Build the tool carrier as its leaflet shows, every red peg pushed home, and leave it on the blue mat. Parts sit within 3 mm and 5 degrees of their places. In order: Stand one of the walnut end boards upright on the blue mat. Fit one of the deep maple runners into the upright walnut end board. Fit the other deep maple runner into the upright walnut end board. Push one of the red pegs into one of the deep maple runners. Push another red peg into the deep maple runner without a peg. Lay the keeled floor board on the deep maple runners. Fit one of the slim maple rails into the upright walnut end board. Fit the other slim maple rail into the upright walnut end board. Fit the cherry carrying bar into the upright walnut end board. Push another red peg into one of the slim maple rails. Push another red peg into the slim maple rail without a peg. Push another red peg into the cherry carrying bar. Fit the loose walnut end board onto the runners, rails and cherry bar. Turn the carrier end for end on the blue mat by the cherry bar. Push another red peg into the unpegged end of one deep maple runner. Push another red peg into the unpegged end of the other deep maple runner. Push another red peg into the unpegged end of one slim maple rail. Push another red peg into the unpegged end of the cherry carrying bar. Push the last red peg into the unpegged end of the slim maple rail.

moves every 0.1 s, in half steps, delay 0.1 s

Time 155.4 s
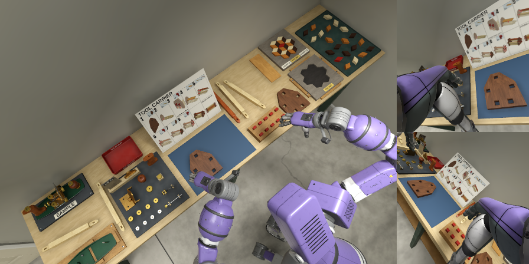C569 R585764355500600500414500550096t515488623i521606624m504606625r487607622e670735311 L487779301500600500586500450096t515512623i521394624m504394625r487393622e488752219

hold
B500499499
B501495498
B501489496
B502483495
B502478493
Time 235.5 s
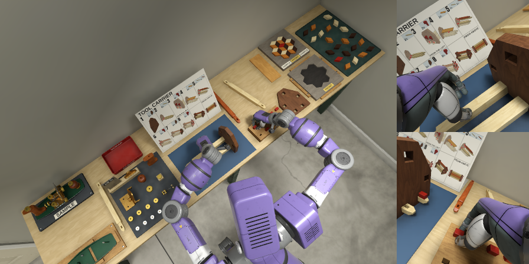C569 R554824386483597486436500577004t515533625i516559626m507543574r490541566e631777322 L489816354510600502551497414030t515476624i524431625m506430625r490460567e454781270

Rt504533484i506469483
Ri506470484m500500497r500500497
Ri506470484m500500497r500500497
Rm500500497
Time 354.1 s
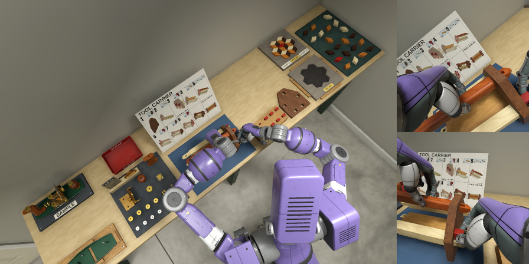C569 R530807361453584474446497584000t516536624i516558625m507545563r490544556e634793332 L500798354502600497553496415018t517466625i522433625m503433624r490460566e458753280

R495516497503500494500
R495518497
R497516496
hold
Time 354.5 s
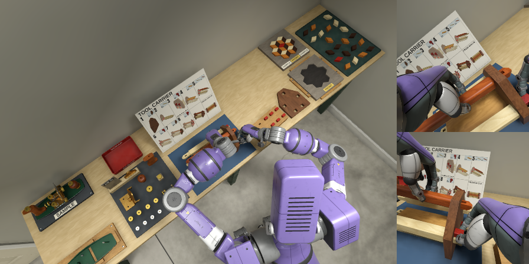C569 R530810360458588477447497585000t515536624i516558625m507545563r490544556e633793332 L500798354502600497553496415018t517466625i522433625m503433624r490460566e458753280

R498506498
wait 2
Rt502516494i503483493
Rt501500500i500499500
Rt500499500i500501500
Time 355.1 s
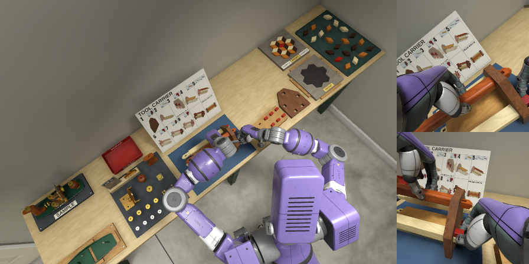C569 R530811360458588477447496584001t515536624i516559625m507545563r490544556e633793332 L500798354502600497553496415018t517466625i522432625m503433624r490460566e458753280

Rt500499500i500502500
Rt500499500i500502500
Rt500498500i500502500
Rt500492500i499507500m500500502r500498504
Ri499505500m500499507r500497506
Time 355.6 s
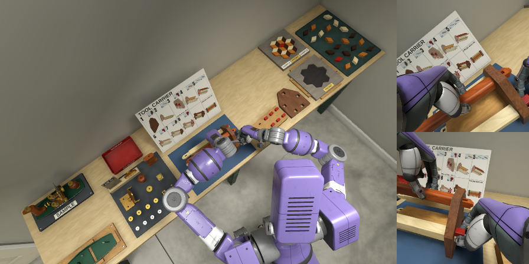C569 R530812360458588477447497584005t515533624i516562625m507545563r490544556e633794332 L500798354502600497553496415018t517466625i522433625m503433624r490460566e458753280

Rt500495500m500500505r500497507
Rm500500503r500499505
R504492501m500500502r500500504
R511476509
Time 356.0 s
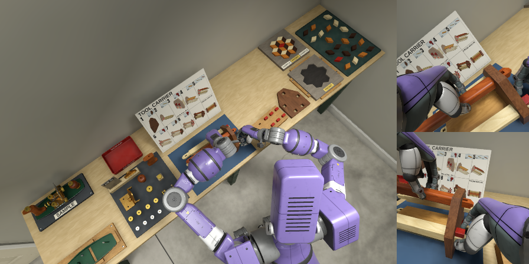C569 R530812360458588477447497584015t515526624i515567625m507544569r490540563e633794332 L500798354502600497553496415018t517466625i522433625m503433624r490460566e458753280

R529464520m500500502
R547460532502498498500m500500502
R566472541503496494500m500500502
R584492549505494489500m500500502
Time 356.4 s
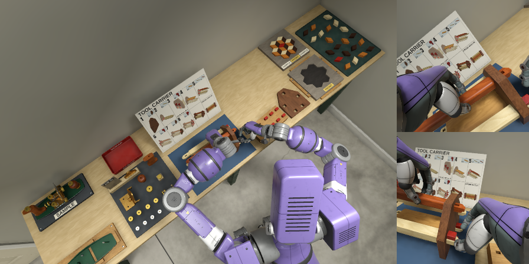C569 R534807363458588477446497584015t515526624i515567625m507544570r490540566e636790332 L500798354502600497553496415018t517466625i522433625m503433624r490460566e458753280

R597510555508492485500m499500502
R599518557510492482500m499500502e550472481
R597520555510492484500e544474482
R596518553510492484500m500500501e536478483
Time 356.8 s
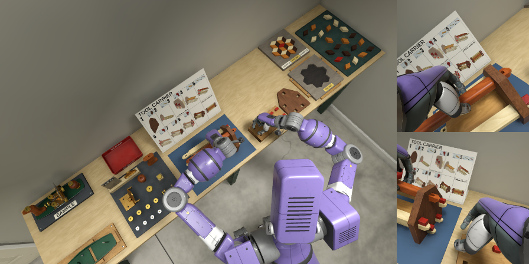C569 R554806375468593480442498581014t515526624i515567625m506543573r490540566e646784329 L500798354502600497553496415018t517466625i522433625m503433624r490460566e458753280

R594522551508492483500e530484484
R588526548508492485500
R566534537507494489500
R535540519503496494500
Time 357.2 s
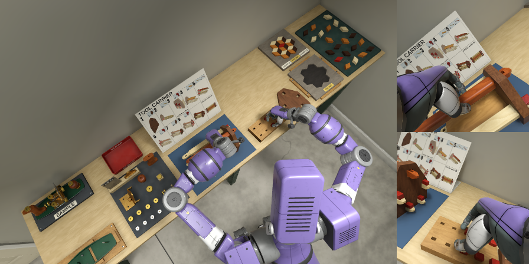C569 R574811386480597484437499578014t515526624i515567625m506543574r490540566e653781325 L500798354502600497553496415018t517466625i522433625m503433624r490460566e458753280

R513536508501498496500
R502518502
R500504500
hold
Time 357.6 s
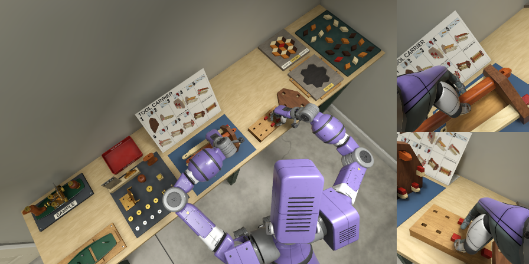C569 R579817389483597485435500576014t515526624i515567625m506543574r490540566e654782324 L500798354502600497553496415018t517466625i522433625m503433624r490460566e458753280

hold
R500516500
R500530502
R500536502
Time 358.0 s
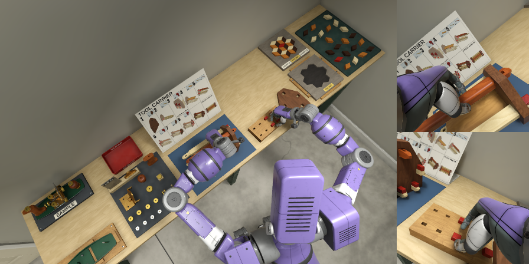C569 R579818389483597486435500576014t515526624i515567625m506543574r490540566e654782324 L500798354502600497553496415018t517466625i522433625m503433624r490460566e458753280

R500528500
R500518498
hold
hold
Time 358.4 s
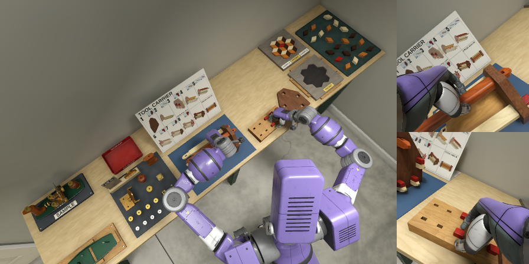C569 R579824389483597486435500576014t515526624i515567625m506543574r490540566e654784324 L500798354502600497553496415018t517466625i522433625m503433624r490460566e458753280

hold
hold
hold
R500498500
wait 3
Rt500504500i500495500
hold
Rt500504500i500494500
Rt500504500i501494500
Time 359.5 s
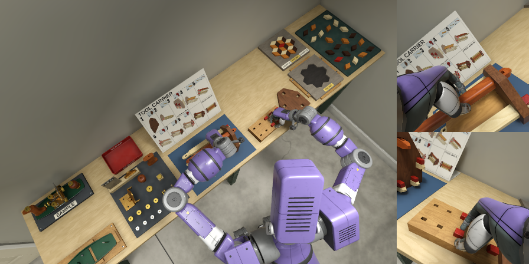C569 R579824389483597486435500576010t515529624i515564626m506543574r490540566e653784324 L500798354502600497553496415018t517466625i522433625m503433624r490460566e458753280

Ri501494500
Rt500503500i501494500
Rt500501500i500499499
R500500500t501511497i502487495m500500499r500500499
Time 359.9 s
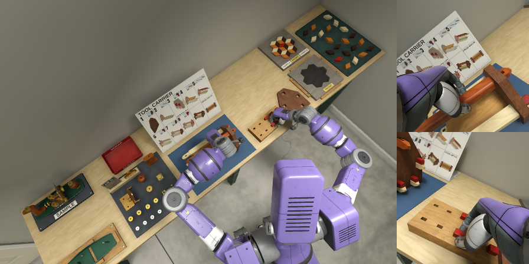C569 R579824389483597486435500576004t515532624i516559626m506543574r490540566e653784324 L500798354502600497553496415018t517466625i522433625m503433624r490460566e458753280

Rt502523491i504476489m500500497r500500497
Rt503532485i506468483
Rm500500497r500500497
Rt504530486m500500497r500500497
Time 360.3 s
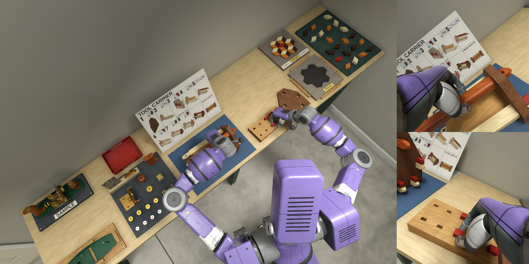C569 R578824389483597486435500576001t515534624i517557625m506543572r490540563e653785324 L500798354502600497553496415018t517466625i522433625m503433624r490460566e458753280

Rm500500497
Rm500500497r500500497
hold
R500490500m500500497r500501497
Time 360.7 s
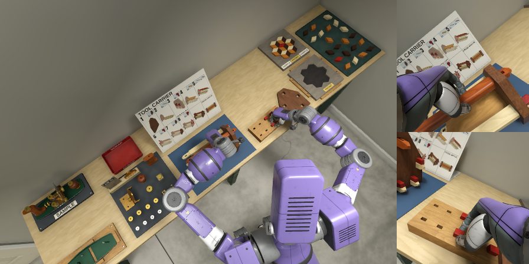C569 R578824389483597486435500576001t515535623i517557625m506544569r490540560e653785324 L500798354502600497553496415018t517466625i522433625m503433624r490460566e458753280

R500472500
R500452500m500500497
R498442498r500501499
R477438493498500502500
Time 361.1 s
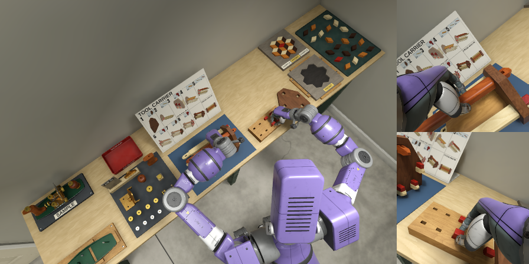C569 R578819389483597486436500576001t515535623i517557625m506544565r490541557e653783324 L500798354502600497553496415018t517466625i522433625m503433624r490460566e458753280

R445438485496502503500m500501498r500501499
R419440481494504503500
R404440477495506505500e447490538
R404444475495506505500
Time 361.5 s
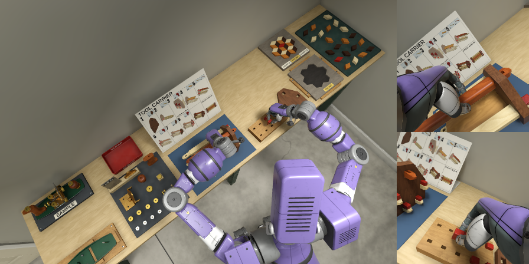C569 R571808387482597484436501577001t515535623i517557625m506544563r490543556e648781329 L500798354502600497553496415018t517466625i522433625m503433624r490460566e458753280

R404444475494504503500
R404444475494504503500
R402444475495504505500
R406450475495506505500
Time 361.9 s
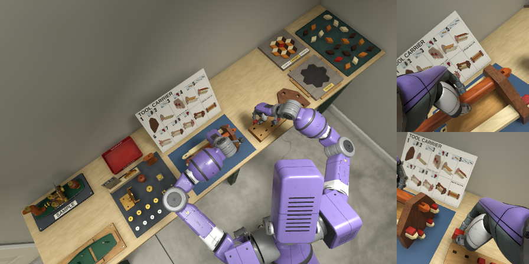C569 R551796382479596481439502579001t515535623i517557625m506545563r490543556e633778337 L500798354502600497553496415018t517466625i522433625m503433624r490460566e458753280

R409456470497504505500
R423472470498504502500
R442492472498502502500
R465506481
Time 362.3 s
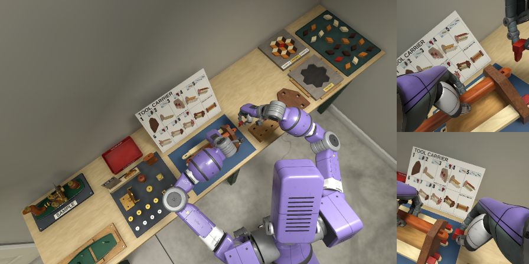C569 R530786375475594478442503581001t515535623i517557625m506545563r490543556e618775342 L500798354502600497553496415018t517466625i522433625m503433624r490460566e458753280

R484506490
hold
hold
hold
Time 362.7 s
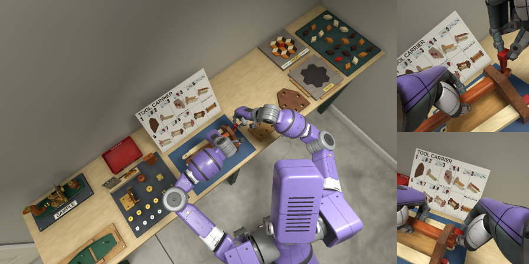C569 R525786373474594478442503581001t515535623i517557625m506545563r490543556e615776342 L500798354502600497553496415018t517466625i522433625m503433624r490460566e458753280

hold
R497508496501498504500e508502499
R493516495499498508500
R493518495501498506500
R494516497502500500500
R498508498502500498500
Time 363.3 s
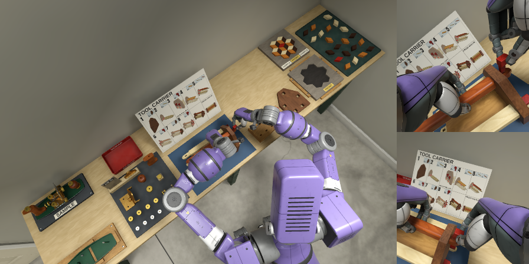C569 R524789372471593478441501581001t515535623i517557625m506545563r490543556e617777342 L500798354502600497553496415018t517466625i522433625m503433624r490460566e458753280

Rt506530486
R502500500
hold
hold
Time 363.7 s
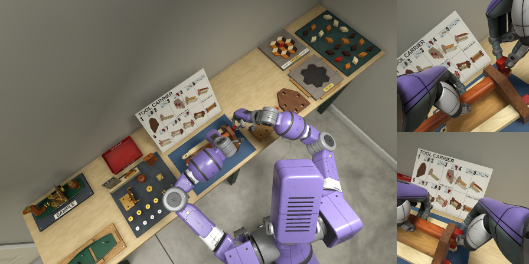C569 R524790372472594478441501581001t516535624i517557625m506545562r490543556e616778342 L500798354502600497553496415018t517466625i522433625m503433624r490460566e458753280

hold
R498510498504498497500
R495518497506498497500
R495520495504498497500
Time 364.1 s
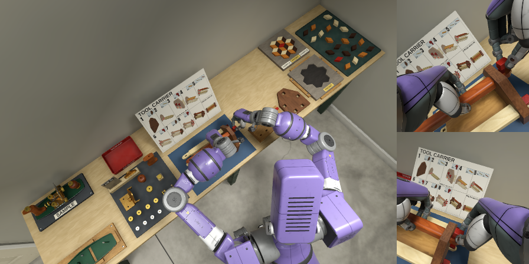C569 R523791372474594480441501580001t516535624i517557625m506545562r490543556e616778342 L500798354502600497553496415018t517466625i522433625m503433624r490460566e458753280

R497516496502500498500
R498514498
R498512498
hold
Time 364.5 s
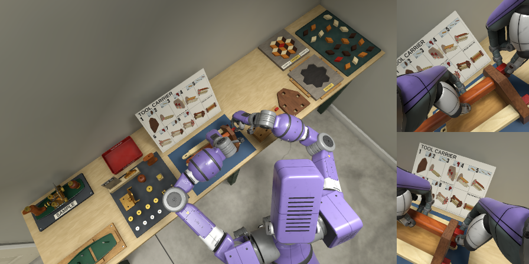C569 R523795371475595481441500580001t517535624i516557625m506545562r490543556e616780341 L500798354502600497553496415018t517466625i522433625m503433624r490460566e458753280

hold
Rt502523491i504475489
Rt501508498i501491497
Rt500499500i500501500
Rt500499500
Rt500499500i500502500
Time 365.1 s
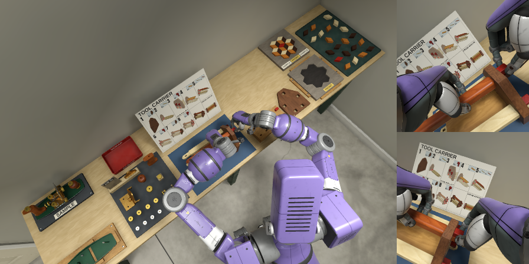C569 R523795371475595481440500580003t516533624i516558626m506545562r490543556e616780341 L500798354502600497553496415018t517466625i522433625m503433624r490460566e458753280

Rt500498500i500502500
Rt500495500i499506500m500500502r500499502
Rt499493500i499508500r500499505
Rt499496500i499506500m500499507r500498506
